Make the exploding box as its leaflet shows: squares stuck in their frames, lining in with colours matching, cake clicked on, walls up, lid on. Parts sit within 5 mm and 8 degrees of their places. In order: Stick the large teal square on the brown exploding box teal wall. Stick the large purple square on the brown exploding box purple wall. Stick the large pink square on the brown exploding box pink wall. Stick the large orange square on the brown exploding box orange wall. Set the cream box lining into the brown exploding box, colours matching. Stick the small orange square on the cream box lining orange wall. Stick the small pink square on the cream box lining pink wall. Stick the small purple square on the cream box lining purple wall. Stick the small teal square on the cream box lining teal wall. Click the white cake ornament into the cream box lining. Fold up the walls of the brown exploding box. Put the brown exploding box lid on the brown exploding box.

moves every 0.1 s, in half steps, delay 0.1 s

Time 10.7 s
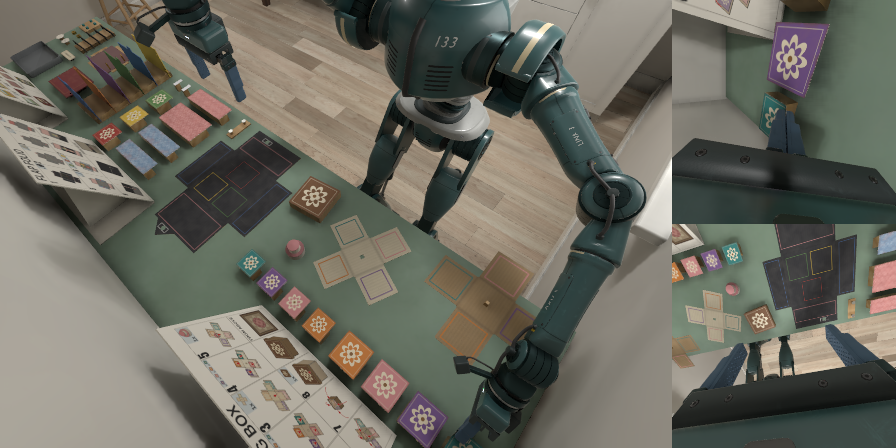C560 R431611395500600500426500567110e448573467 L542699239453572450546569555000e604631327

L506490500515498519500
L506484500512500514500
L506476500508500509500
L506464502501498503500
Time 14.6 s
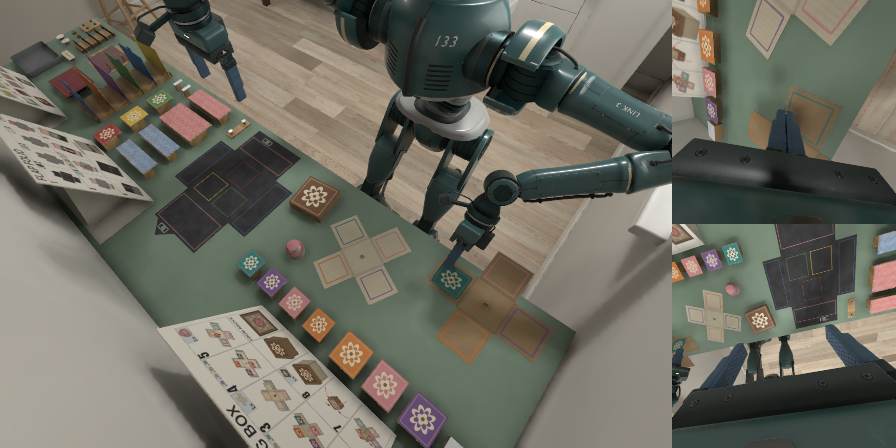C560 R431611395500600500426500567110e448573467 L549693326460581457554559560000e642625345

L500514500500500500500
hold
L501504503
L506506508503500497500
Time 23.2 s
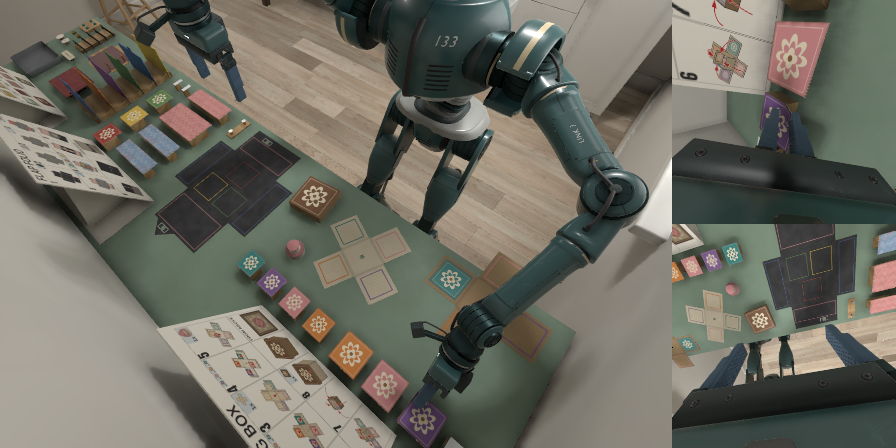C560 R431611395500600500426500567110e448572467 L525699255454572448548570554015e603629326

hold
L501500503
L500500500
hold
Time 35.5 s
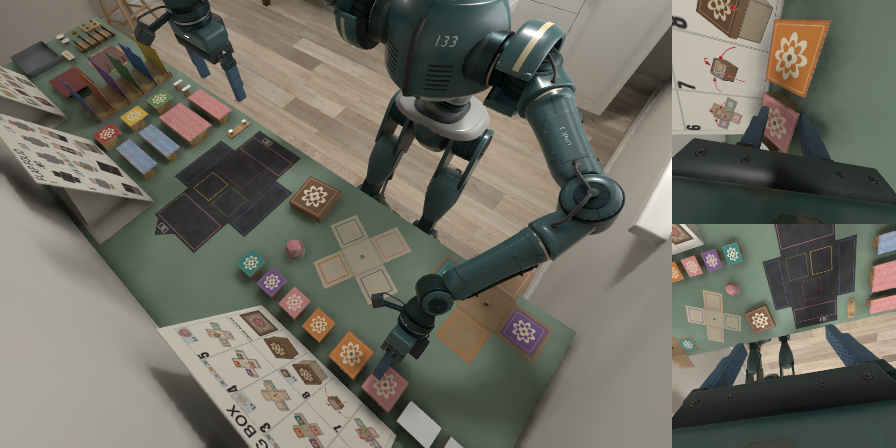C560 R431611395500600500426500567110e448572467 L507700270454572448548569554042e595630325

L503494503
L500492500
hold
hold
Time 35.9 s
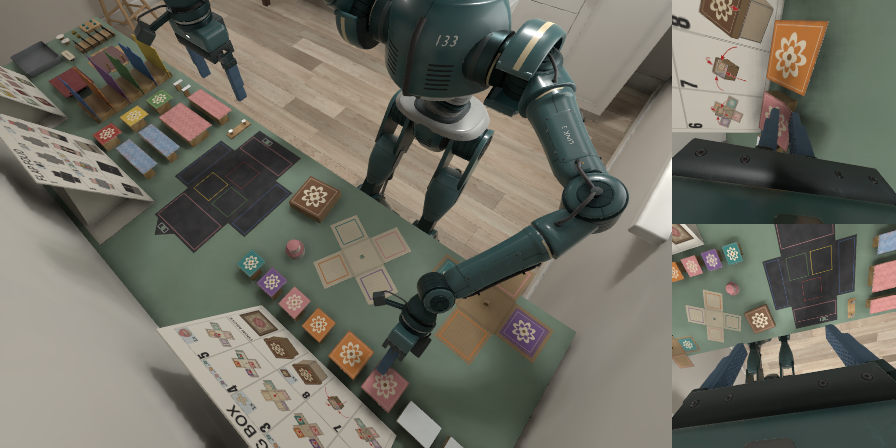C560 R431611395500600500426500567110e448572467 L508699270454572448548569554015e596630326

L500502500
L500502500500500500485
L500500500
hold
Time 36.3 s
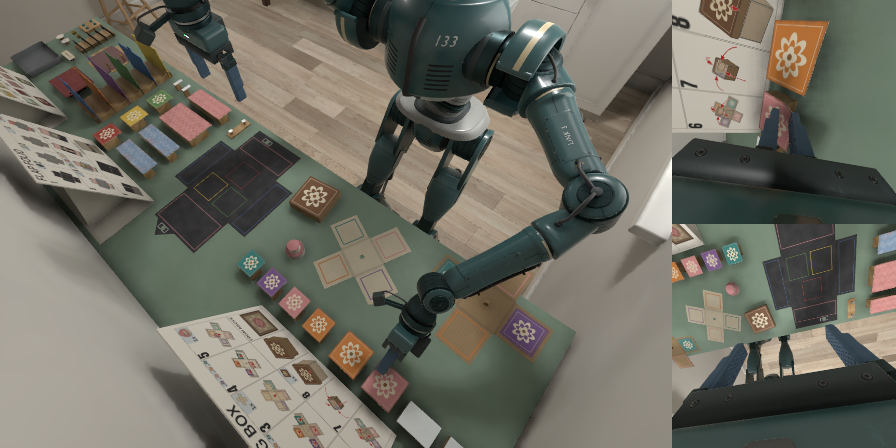C560 R431611395500600500426500567110e448572467 L508699270454572448548569554011e596630325

hold
hold
hold
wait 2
L500500500506500508500
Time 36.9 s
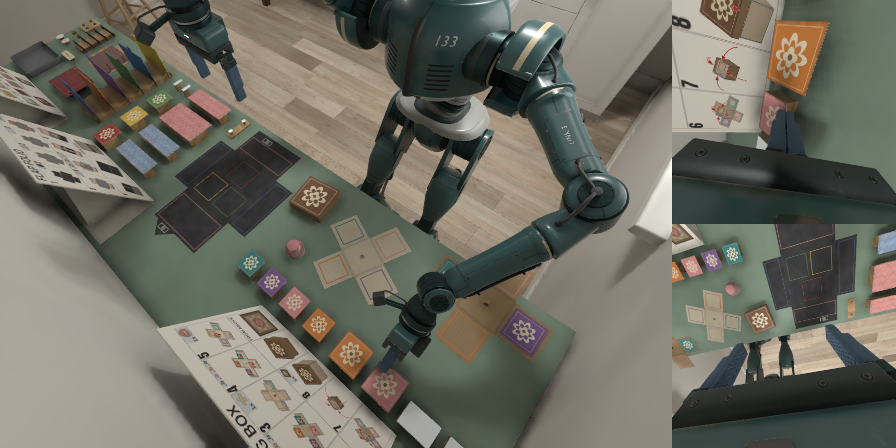C560 R431611395500600500426500567110e448572467 L508699270454572448548569554000e596630325

L501498498512500514500
L503496499517500518500
L503494499517500520500
L503488499512500516500
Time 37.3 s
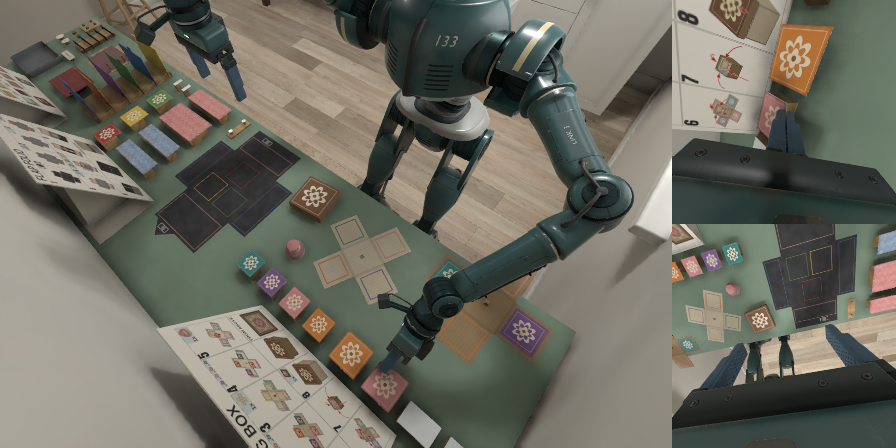C560 R431611395500600500426500567110e448572467 L508699270448572454542569560000e599630326

L501480498506500508500
L500466500e508478501
L501450503495500496500
L506436508487500489500
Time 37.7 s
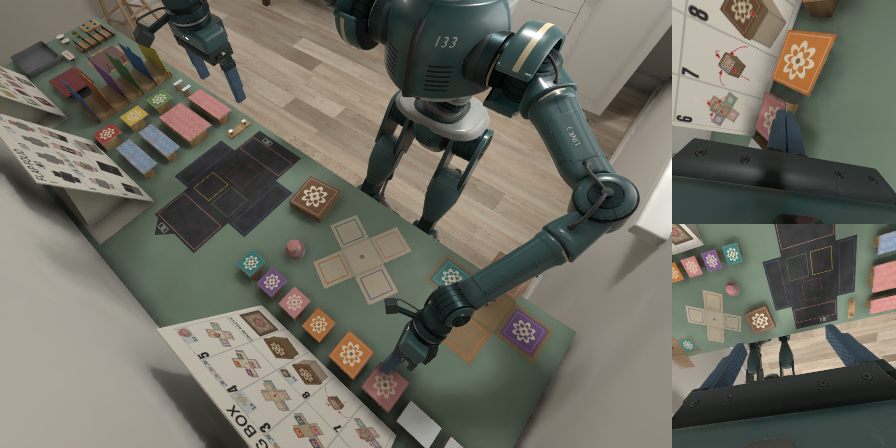C560 R431612395500600500426500567110e448572467 L508697270443571459537567565000e601629326

L514452515486498485500
L531452529491500489500
L552456546497502491500
L573474559500502494500
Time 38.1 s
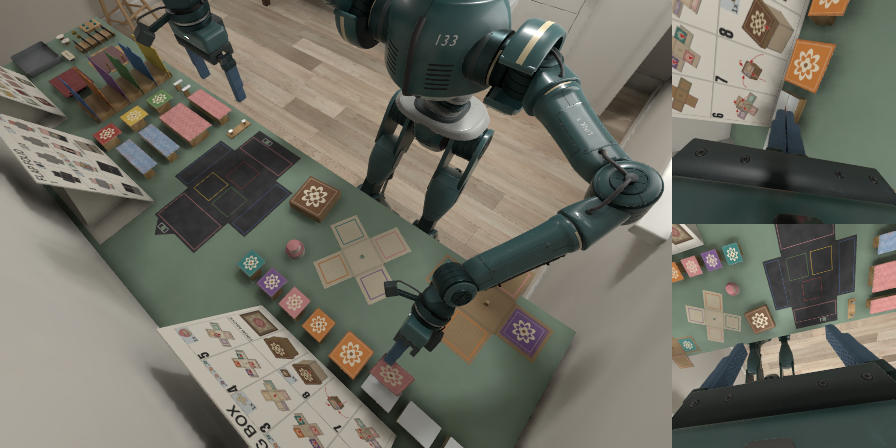C560 R431612395500600500426500567110e448572467 L512685274449572453542569559000e606623327

L585496563502502494500
L590510565502500494500
L592510568502500494500
L591510569502502492500
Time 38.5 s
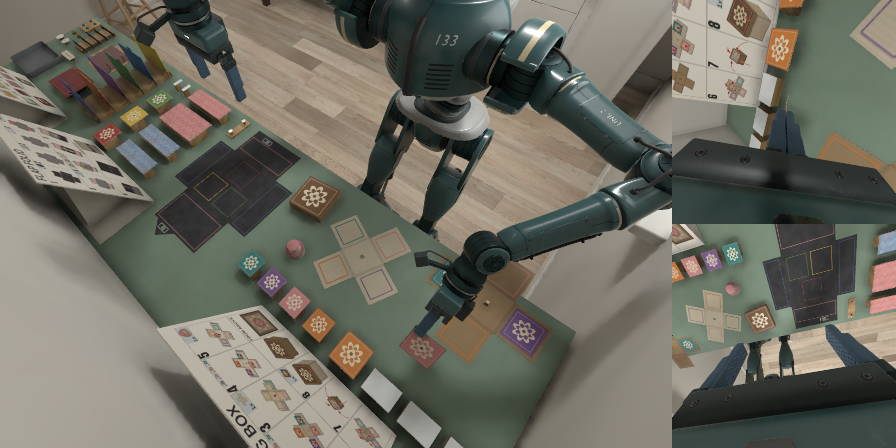C560 R431611395500600500426500567110e448572467 L529682287451574453546567559000e625622333

L592510568502502492500
L590512565502502494500
L592512568504502495500e583514582
L592510568502502492500e578518590
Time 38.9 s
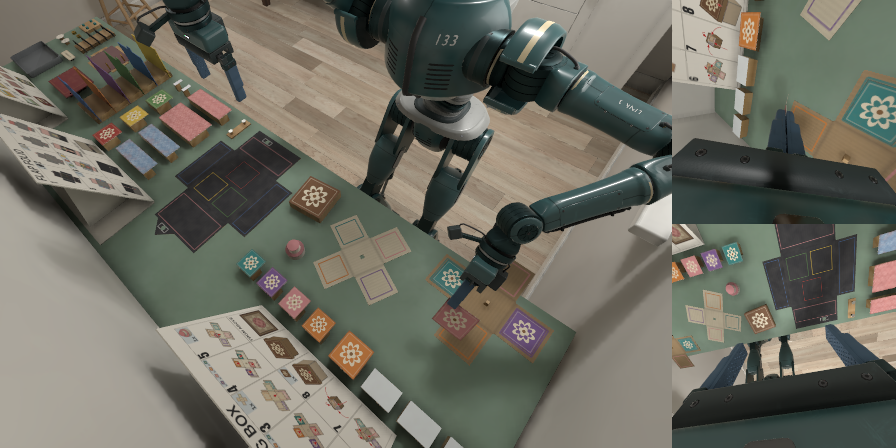C560 R431611395500600500426500567110e448572467 L548684302454576454549564559000e644624346

L592510568502502492500e575518600
L592510568502502492500e567514610
L592512566
L583516561502502494500
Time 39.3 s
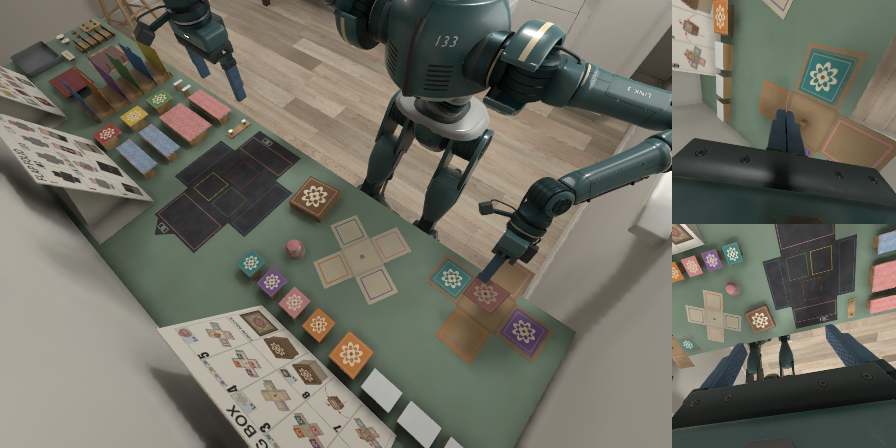C560 R431611395500600500426500567110e448573467 L568685316457579456553561559000e660628367

L571522553502502494500
L546526534
L522526516503500499500
L507516504
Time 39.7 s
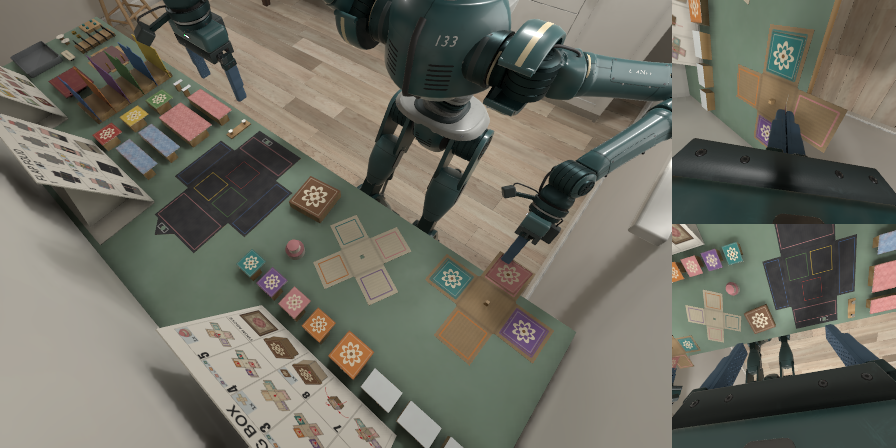C560 R431611395500600500426500567110e448573467 L582689327459580457555560558000e667625388

L502506501501500498500
L500502500
hold
hold
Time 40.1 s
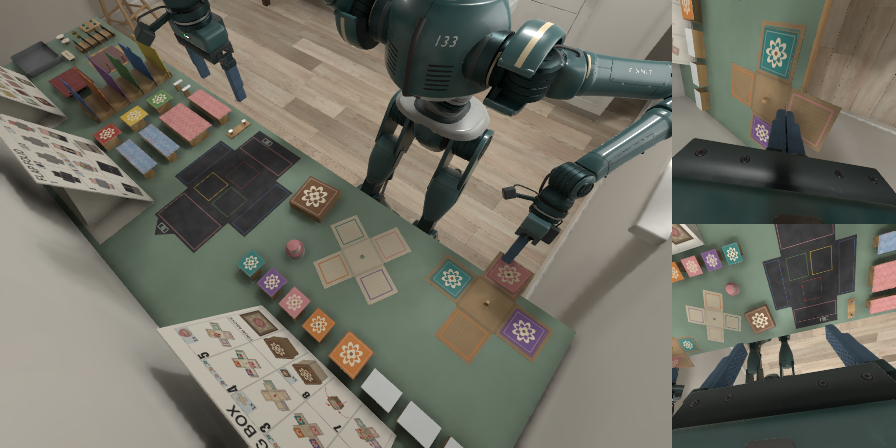C560 R431611395500600500426500567110e448572467 L583692327460581457556559559000e667625388

L504510501
L506520502500502500500e501508504
L504520501
L502514501
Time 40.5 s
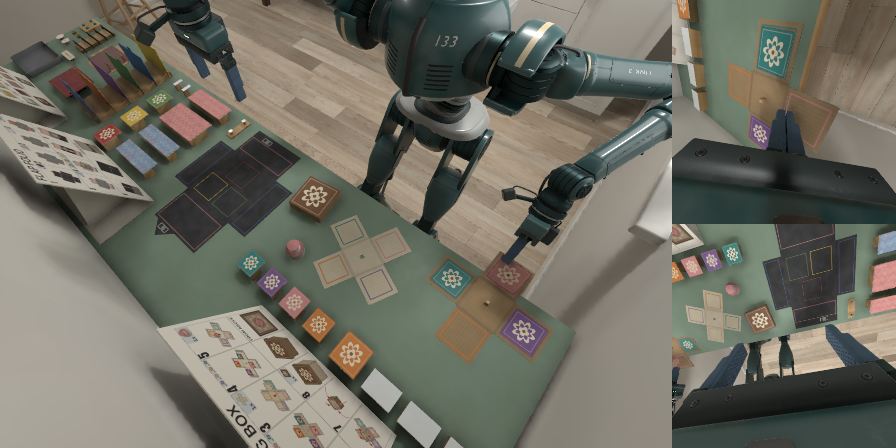C560 R431611395500600500426500567110e448572467 L584694328460581457556559558000e667626388

hold
L502504501
L506506506503500497500
L511512512506500494500
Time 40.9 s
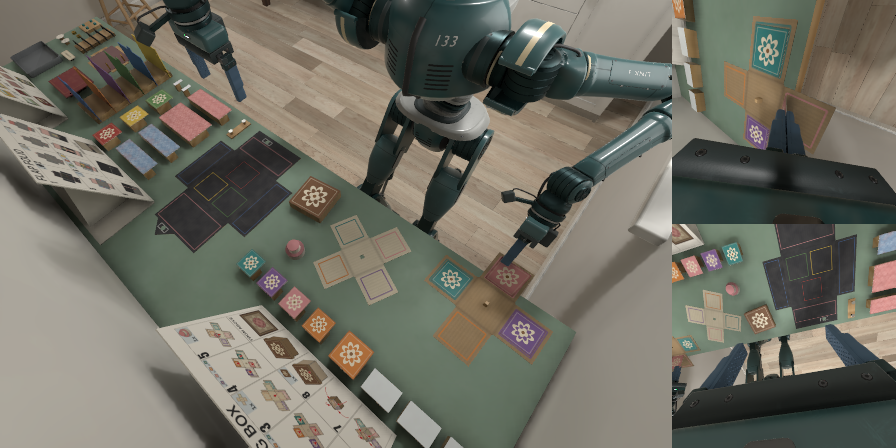C560 R431611395500600500426500567110e448572467 L584696328459581458556559558000e667626388

L512520514509500490500
L514526515512500489500
L511528510514500488500
L508530507514500488500
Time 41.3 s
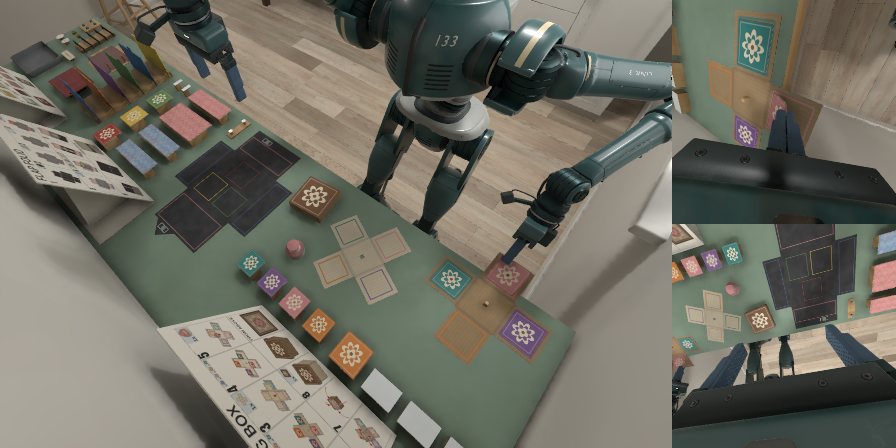C560 R431611395500600500426500567110e448572467 L587700330464586463560551562000e667625386

L503524503510500489500
L501518503507500492500
L499512502
L500506500503500499513
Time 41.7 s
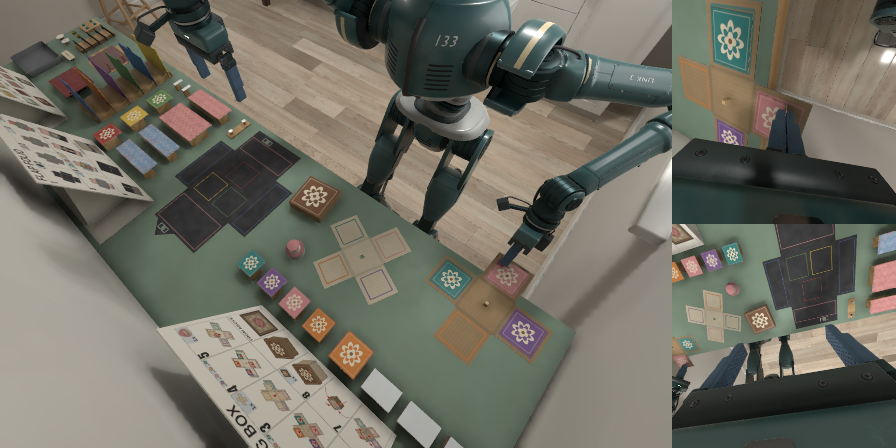C560 R431611395500600500426500567110e448572467 L588705331471591470563541565000e665624379

L497500495506500494500
L494496494513498487509
L493498496516500484500
L496500499515500486505
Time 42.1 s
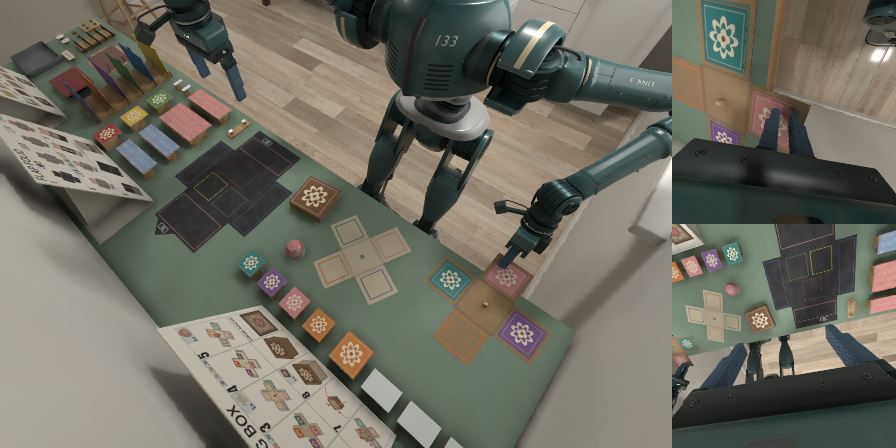C560 R431611395500600500426500567110e448572467 L587705331476594475565535568014e663624374

L500502500515500486500
L502504501516500484503
L501504503518500485500
L502504501518500485504
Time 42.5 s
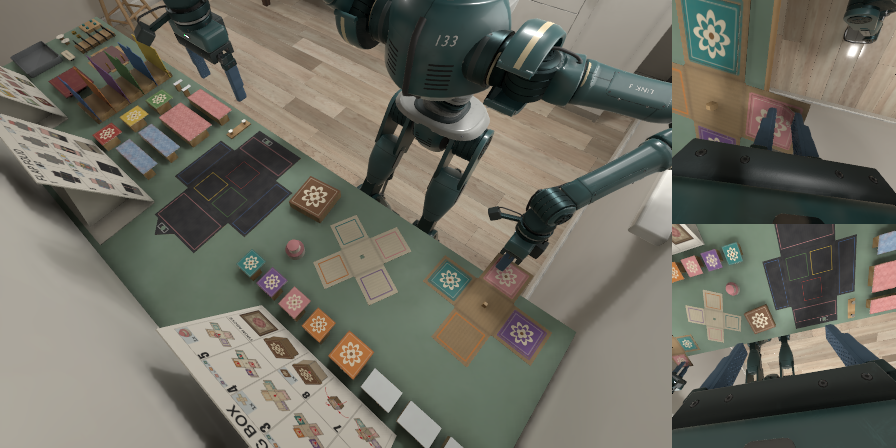C560 R431611395500600500426500567110e448572467 L587706331487598486568519571022e659624365

L501508503515500486500
L503510503515500486500
L505510504516500484500
L504510506513500485508
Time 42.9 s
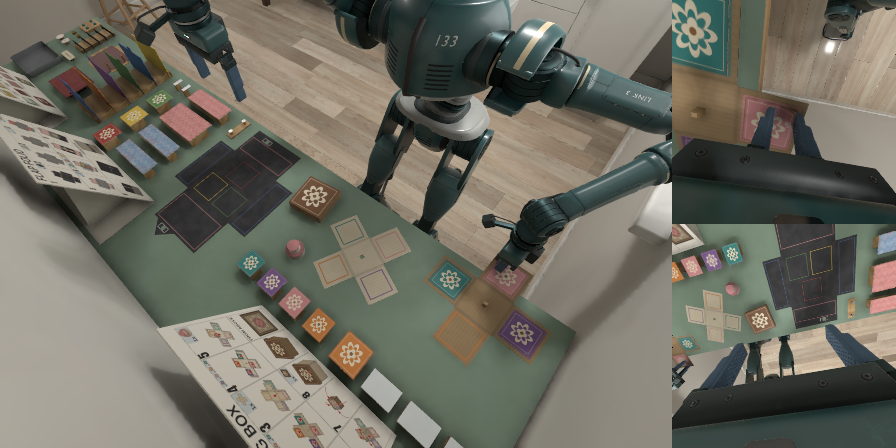C560 R431611395500600500426500567110e448572467 L588707331498600498569503572026e654624357

L506508506509500492500
L506504506503500497500
L505502504
L501500503
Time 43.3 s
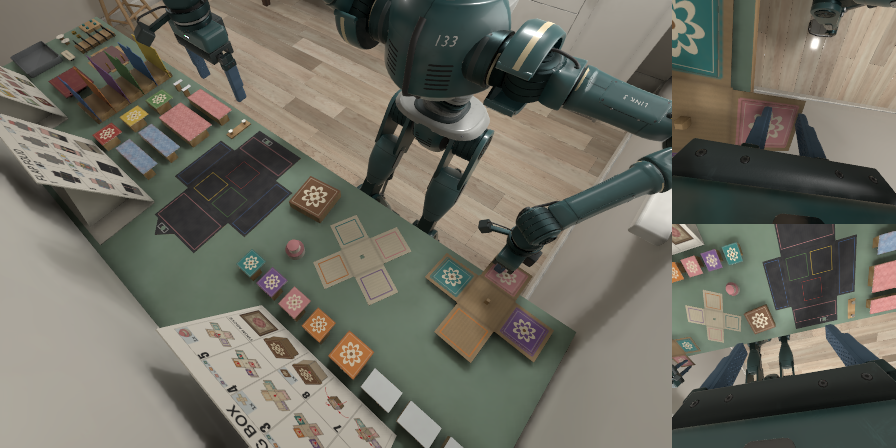C560 R431611395500600500426500567110e448572467 L589709332505600505569493572034e651625354

L499494502
L501488498499500502500
L498488480494500506500
L497494463491500510500
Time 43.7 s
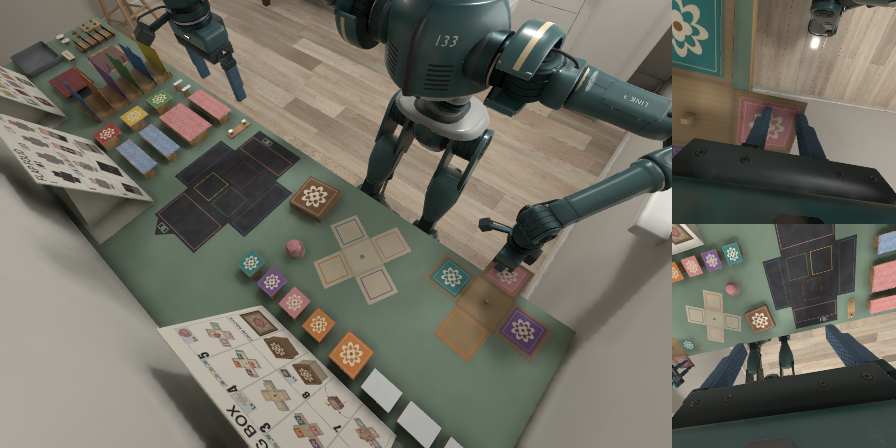C560 R431611395500600500426500567110e448572467 L589708333505600505569493572034e652625355

L497502472494500506500
L499508489
L500512500
L500512500
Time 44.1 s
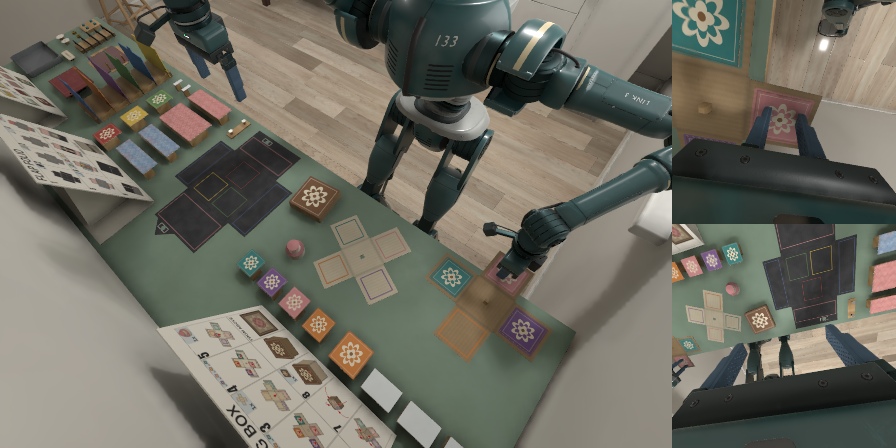C560 R431611395500600500426500567110e448572467 L588708328500600501569499572034e652624355

L500502500
L500494500
L503488499
L506488494e508504513
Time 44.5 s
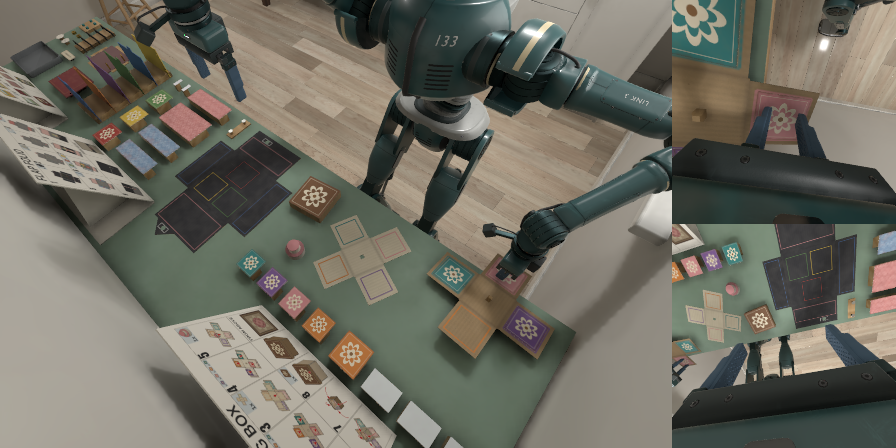C560 R431611395500600500426500567110e448572467 L588708328500600501569499572034e652624355

L518494483e510506514
L528500473
L521506480
L506510494
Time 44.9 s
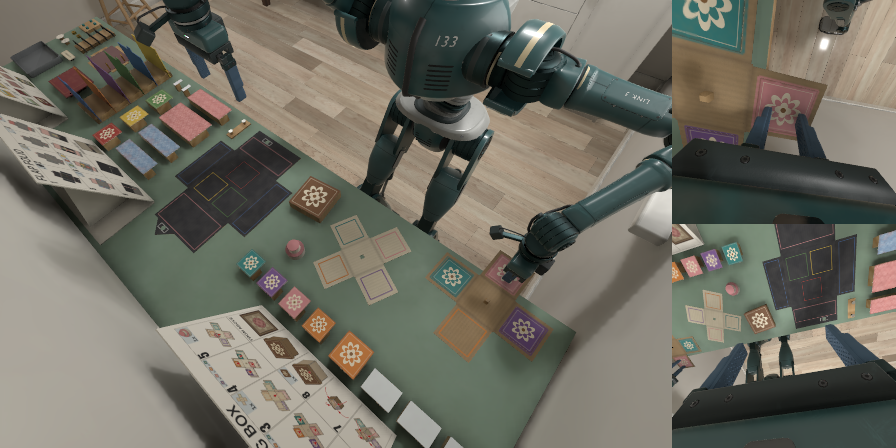C560 R431611395500600500426500567110e448573467 L592707324500600501569500572034e654625357

L500512500
L500510500
L500506500
hold
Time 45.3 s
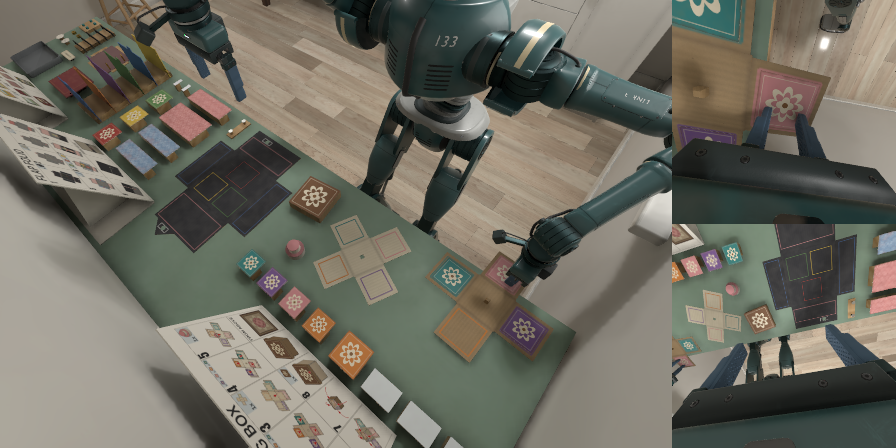C560 R431611395500600500426500567110e448572467 L593709323500600501569500572034e653625357

hold
L500502500
hold
hold
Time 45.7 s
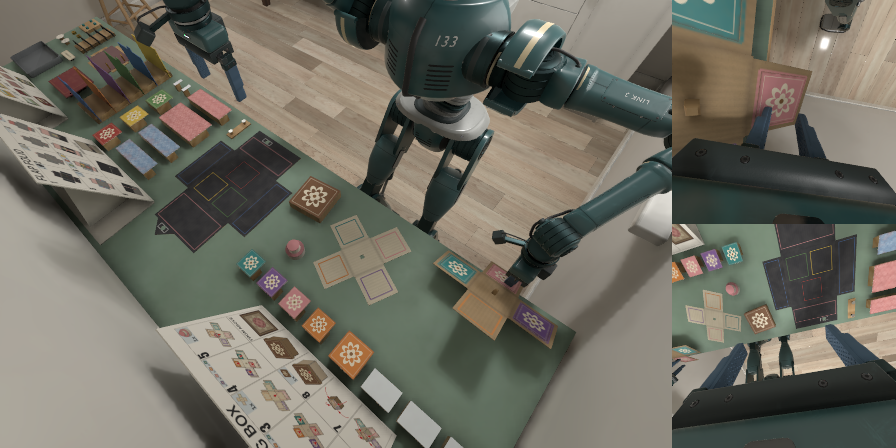C560 R431611395500600500426500567110e448573467 L593709323500600500569500572034e653625357

hold
hold
hold
L496488499497500501500
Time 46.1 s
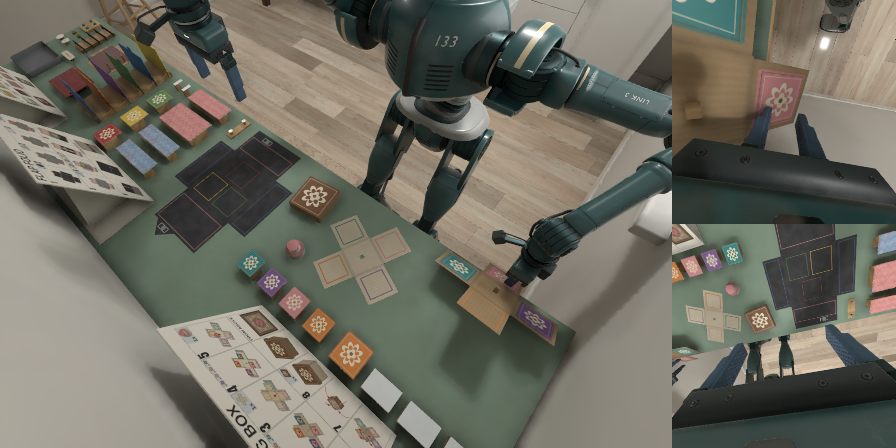C560 R431611395500600500426500567110e448573467 L593709323500600500569500572034e653625357

L489474496494500504508
L468456488491498510500
L447444481487498513500
L422454475485500514500
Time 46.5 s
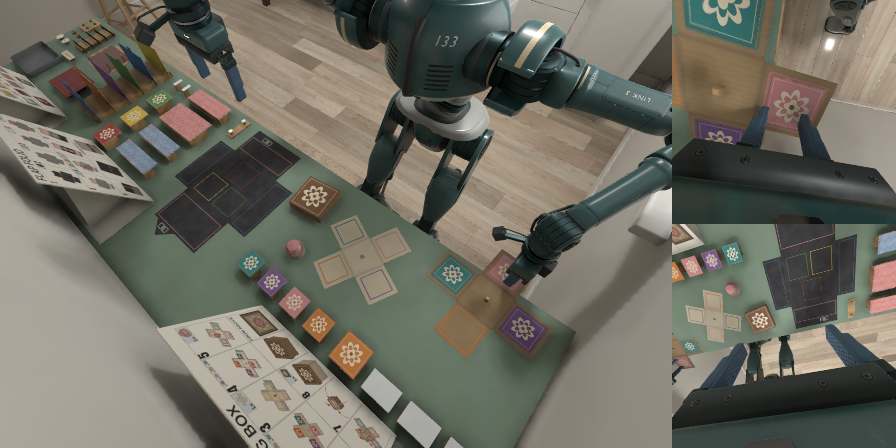C560 R431611395500600500426500567110e448573467 L590704322497600496569505572042e654625358

L401470468482500515500
L391482467484498516500
L389488466485498514500
L391490467485500514500
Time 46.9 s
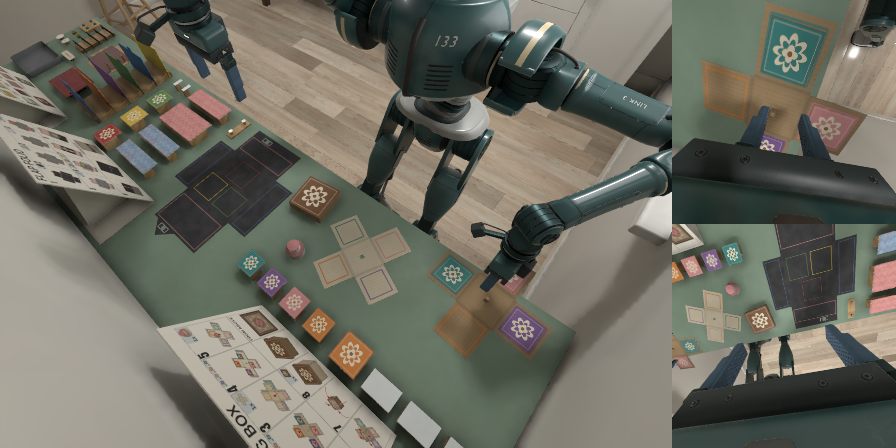C560 R431611395500600500426500567110e448573467 L570696316486598485567521571042e647625349

L390490464482500515500e430496444
L390488464482498515500e427492447
L391488467484498516500
L391488467484500516500
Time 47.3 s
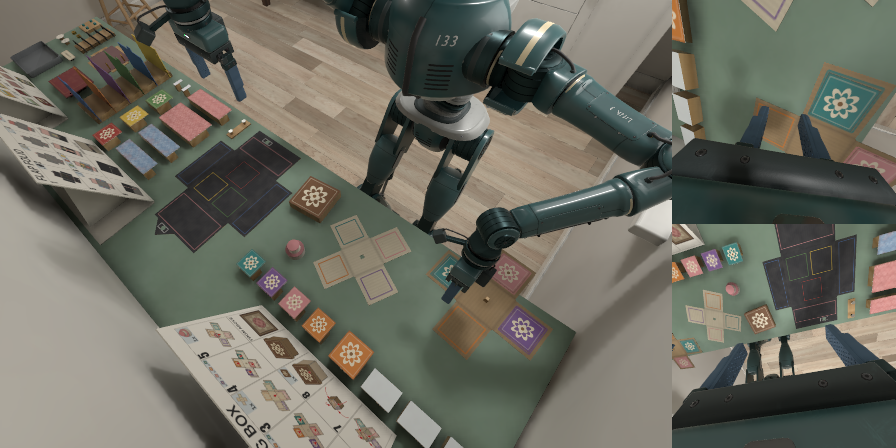C560 R431611395500600500426500567110e448572467 L546694308476593473563536569042e631624336

L391488467482500515500
L392488465482498515500
L393488465484498516500e418500475
L392488465484500516500e416502481
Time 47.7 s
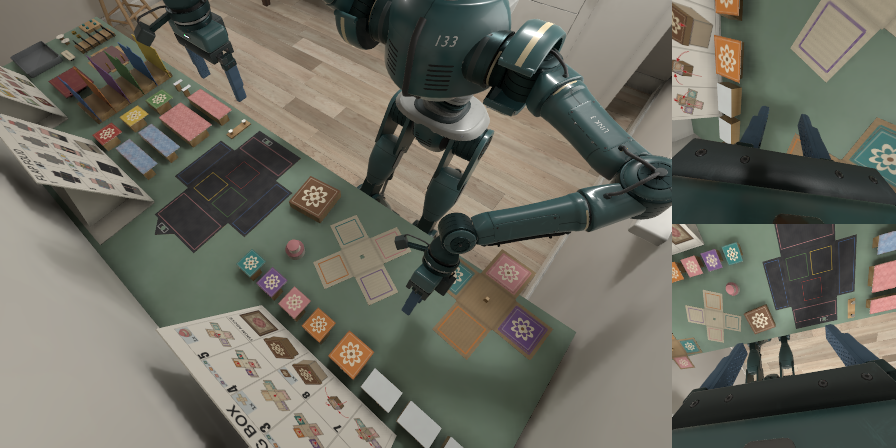C560 R431611395500600500426500567110e448572467 L523692301467586462558550564042e614625328

L393488465482500515500
L406504465483498513500
L419514463483498513500
L449522471488500511500
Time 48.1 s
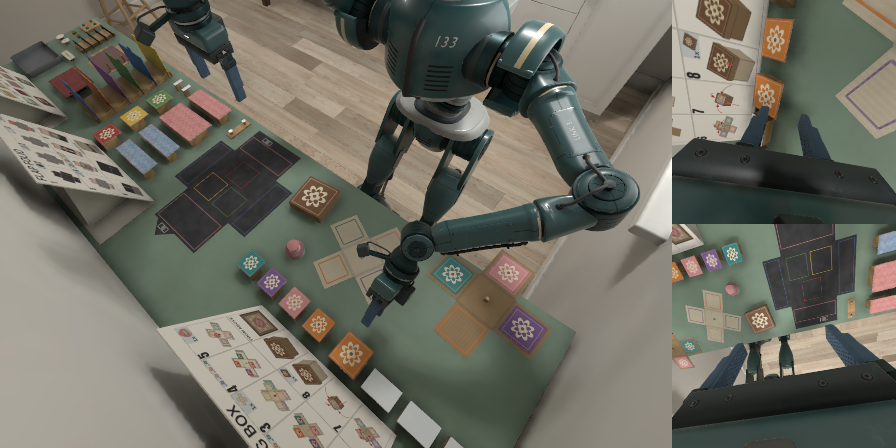C560 R431611395500600500426500567110e448573466 L500690294458577453551563558042e595627325

L476522482494500506500
L493514489497500503500
L499504496
hold
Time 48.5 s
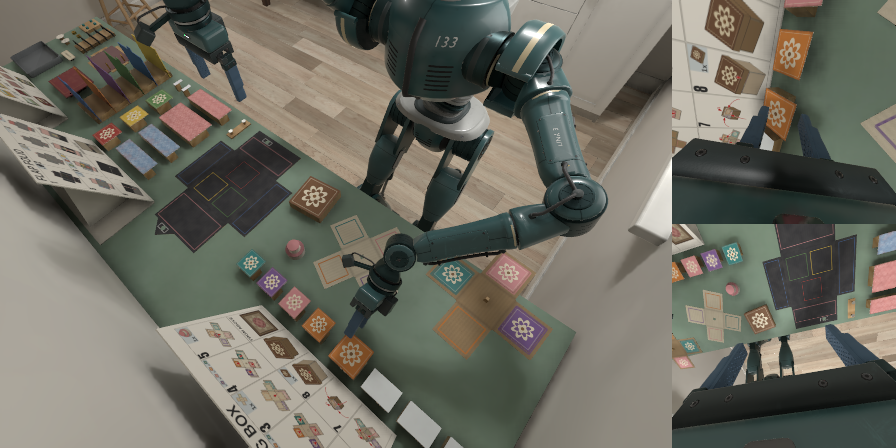C560 R431611395500600500426500567110e448573466 L493694290454572448548569555042e589631325

hold
hold
L494510492498500499500
L487522483
L485528482
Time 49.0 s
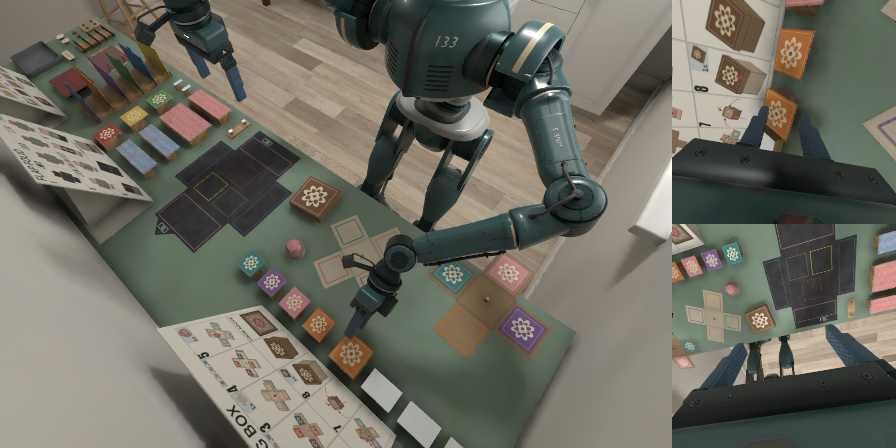C560 R431611395500600500426500567110e448573466 L492695289454572448547570554042e588631325

L487524483
L491514489
L496506494500500500487
L500500500
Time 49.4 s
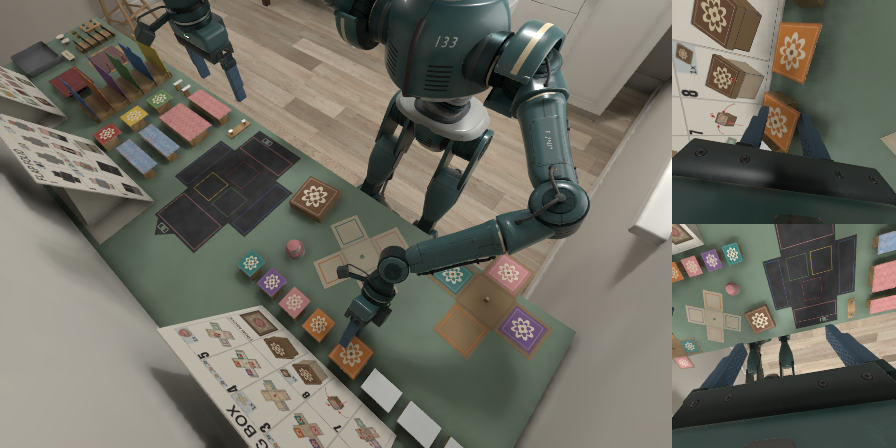C560 R431611395500600500426500567110e448573466 L489700285454572448548570554042e584634326

L501496503500500500478
L501494503
L500494500
L500498500500500500485
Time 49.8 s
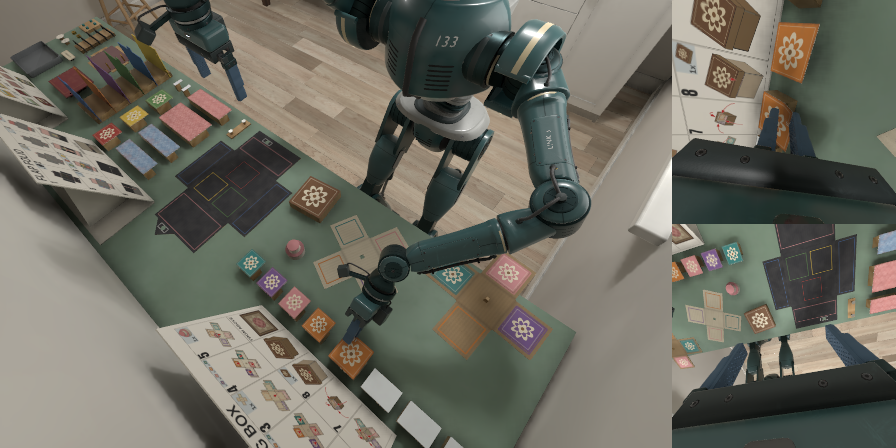C560 R431611396500600500426500567110e448573466 L490699286454572448548569554015e585634326

hold
hold
hold
hold
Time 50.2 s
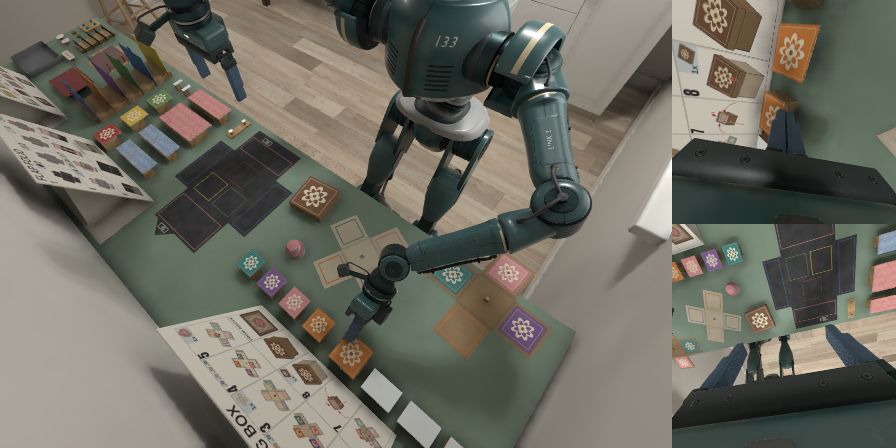C560 R431611395500600500426500567110e448573466 L490699286454572448548569554000e585634326

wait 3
L501500498506500508500
L501498498514500515500
L501496498517500520500
L501492498517500520500
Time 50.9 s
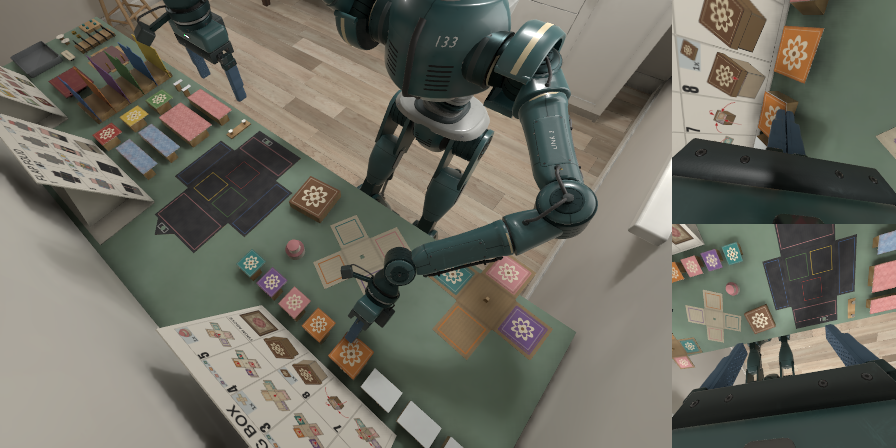C560 R431611395500600500426500567110e448573466 L490699286449572453543569559000e587634326

L501488498512500514500
L501480498506500508500
L500466500e505482497
L501450503494500498500e503474497
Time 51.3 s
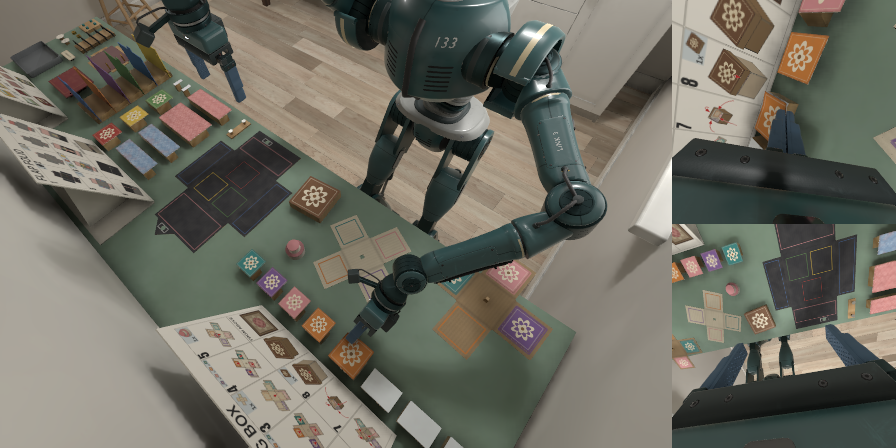C560 R431612395500600500426500567110e448573467 L491698286443571459537567565000e591634326

L504428508485500493500e509462497
L513430519483500488500e509466497
L534456519490500484500
L555462520497500489500
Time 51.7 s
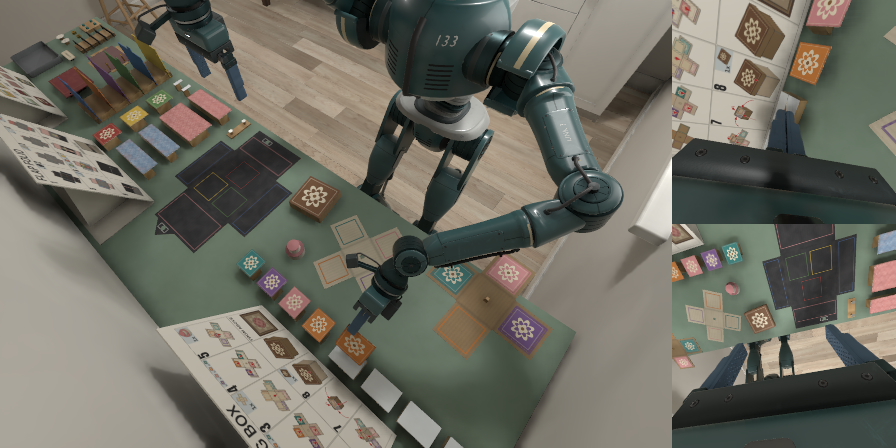C560 R431611396500600500426500567110e448573467 L493686288448571453542569559000e592628325

L580478518501502492500
L596498510502502492500
L600512503503502490500
L601516501503502490500
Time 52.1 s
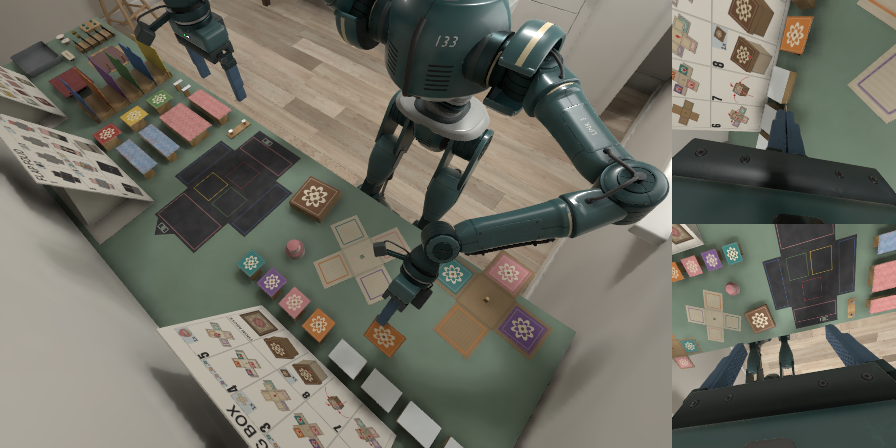C560 R431611395500600500426500567110e448573467 L510682291452575454547566559000e607624327

L602514502502502492500
L602512504502502492500
L602514504501502492500
L598514502501502492500
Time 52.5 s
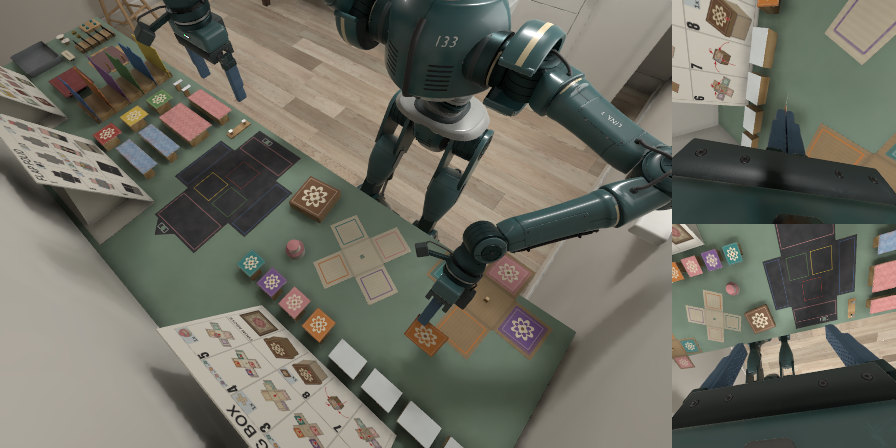C560 R431611395500600500426500567110e448573467 L532685292456578456552562559000e625624333

L585518502502502492500
L569524501502502492500
L542526501
L518524502
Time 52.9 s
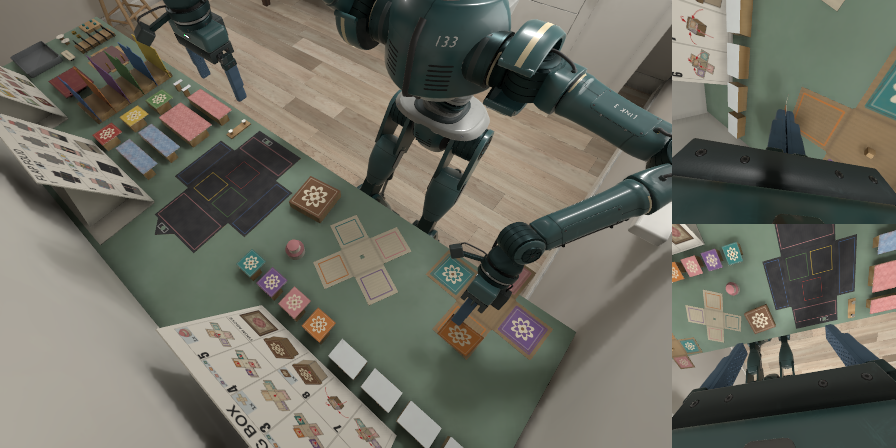C560 R431611395500600500426500567110e448573467 L549689292459581457556559558000e638625341

L506514500
hold
hold
hold
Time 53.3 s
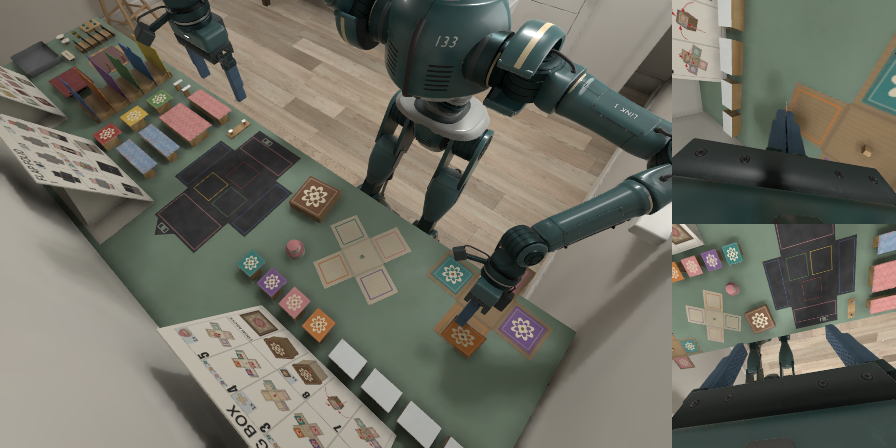C560 R431611395500600500426500567110e448573467 L550691292459581457556559558000e640625342

hold
L499500508500502500500
L499502515500504500500
L499512516500506500500
L500520513500506500500
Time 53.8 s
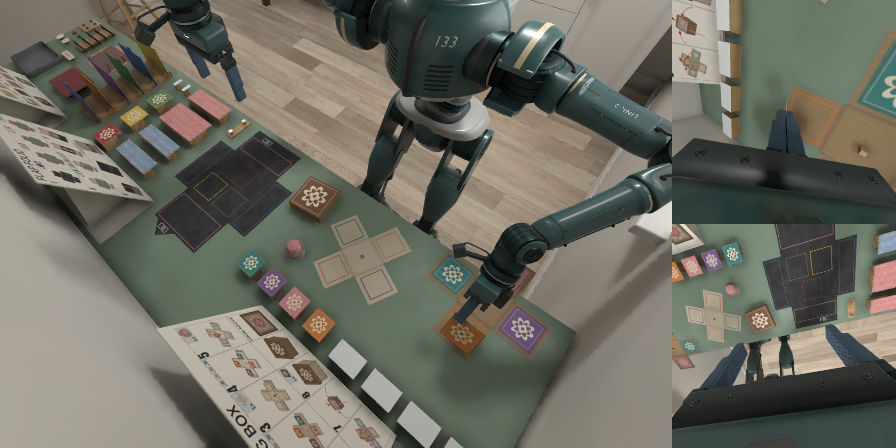C560 R431611395500600500426500567110e448573467 L550692294459581458557559557000e640625343

L500520506
L499514502
hold
L502502501
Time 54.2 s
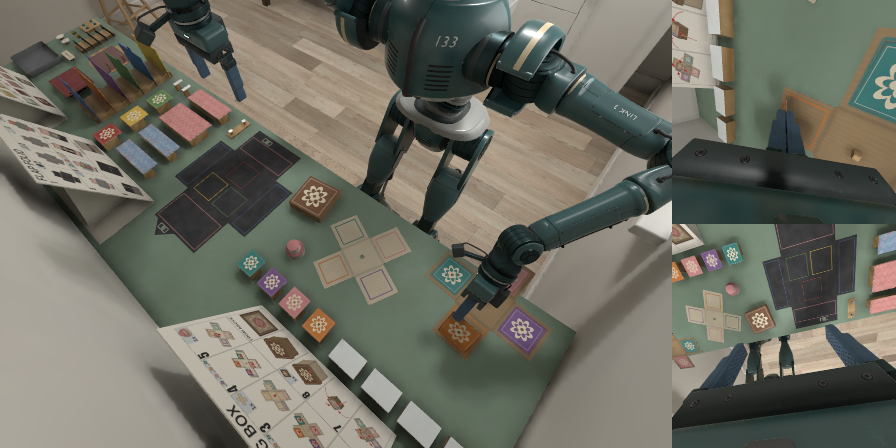C560 R431611395500600500426500567110e448573467 L550695296458581459558559556000e640626343

L506506506503500497500
L513512513506500494500
L515520513509500490500
L513526513513500487500
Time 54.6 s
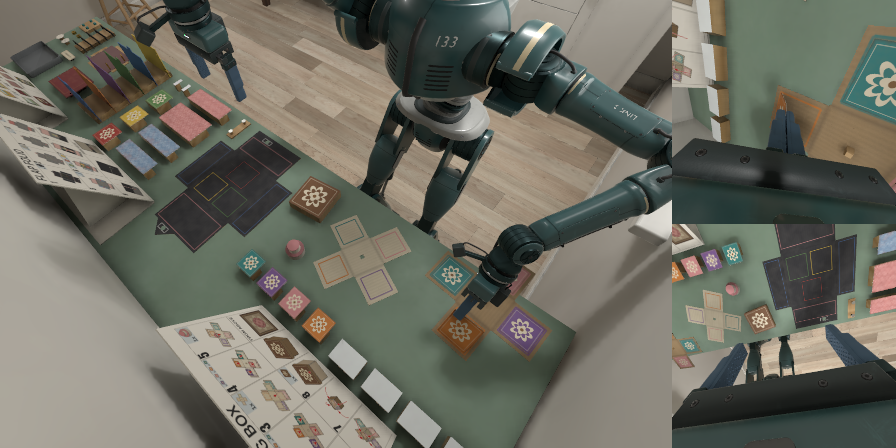C560 R431611395500600500426500567110e448573467 L552697297460583461560555558000e640626343

L510528509513500487500
L508530509513500487500
L505526504510500489500e482496484
L501520503507500492500e482494486
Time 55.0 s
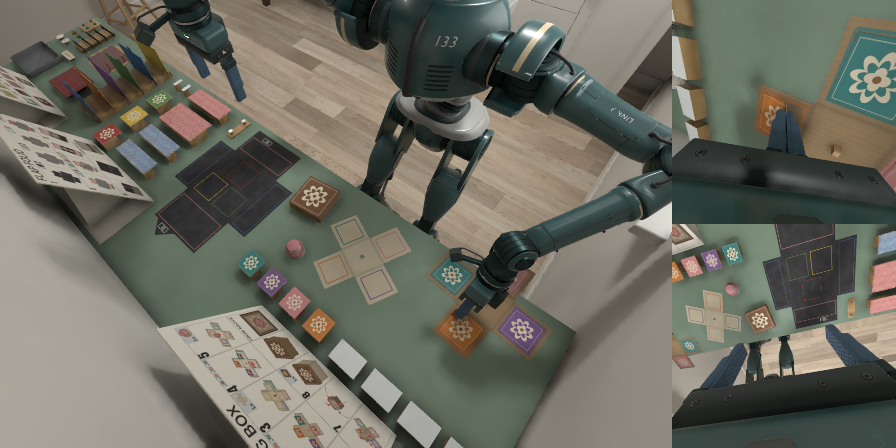C560 R431611395500600500426500567110e448573467 L554703299468590470565544562000e638626341

L500510500
L500506500503500497513
L497500495506500494500
L494498494513500487510
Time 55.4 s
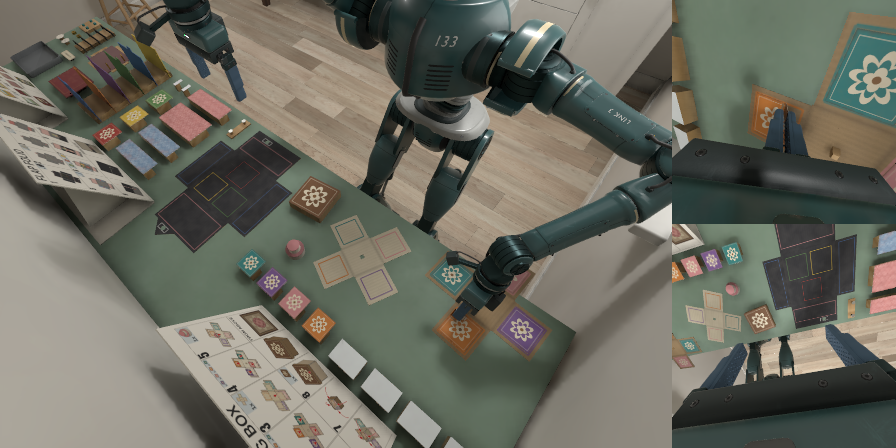C560 R431611395500600500426500567110e448573467 L554706299472592472566539564009e635626339

L493496496515500486500
L498500499516500484504
L500502500516500484500
L500502500516500484504
